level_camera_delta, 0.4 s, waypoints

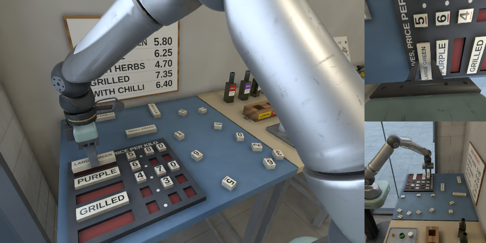R -235 363 415, 0 100 0, 46 0 -89, 29. Base. Camera 413, 1 50 86, 100 -2 0

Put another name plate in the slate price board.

R501507501499500501490 B500500500
